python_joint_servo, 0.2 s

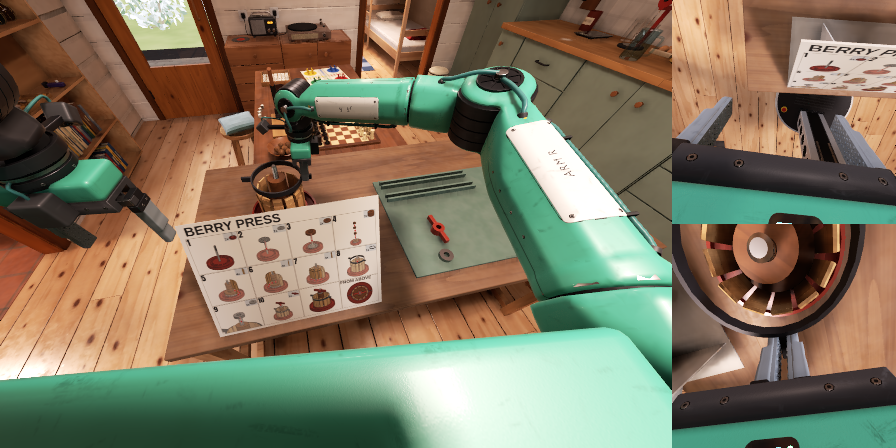R joints 99 6 -103 71 -78 81 -28, 656 46 185, 0 0 -100, 100 1 0, 7. L joints 110 72 -80 137 -64 104 -110, 349 299 336, 0 -1 -100, 1 -100 1, 110. Torso joints 632. Base. Camera 130 -3 616, 61 -5 -79, -8 -100 0
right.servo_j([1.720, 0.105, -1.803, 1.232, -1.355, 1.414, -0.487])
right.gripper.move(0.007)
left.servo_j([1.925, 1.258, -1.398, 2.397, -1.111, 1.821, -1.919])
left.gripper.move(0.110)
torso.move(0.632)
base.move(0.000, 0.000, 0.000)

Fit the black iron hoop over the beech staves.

right.servo_j([1.702, 0.109, -1.807, 1.235, -1.366, 1.392, -0.484])
right.gripper.move(0.000)
